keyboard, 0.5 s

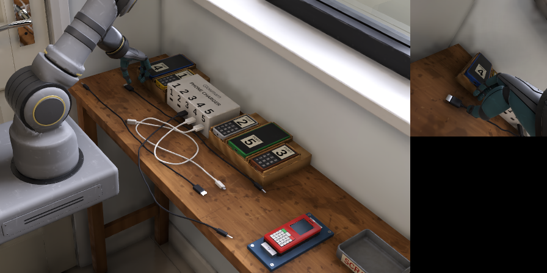R -151 845 1379, 0 100 1, 87 -1 49, 22, tips 13 22 104, 18 57 105, 3 56 105. Base. Camera 1689, 3 60 80, 100 -5 0

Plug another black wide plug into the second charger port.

> a1 s1 k1 q3
